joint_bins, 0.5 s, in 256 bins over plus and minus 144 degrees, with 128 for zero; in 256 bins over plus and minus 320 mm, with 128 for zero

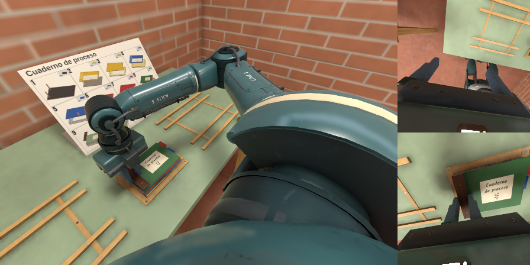R joints 86 49 -95 119 -95 85 -110, 386 -175 54, -1 0 -100, 1 -100 0, 21. L joints -9 121 41 119 -48 98 -134, 304 284 322, 0 0 -100, 0 -100 0, 110. Torso joints 352. Base. Head -54 43. Camera 78 -67 465, 43 -59 -68, -81 -59 0

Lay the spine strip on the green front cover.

127 128 128 128 127 127 128 35 128 128 128 128 128 128 128 255 128 128 128 128 128 128
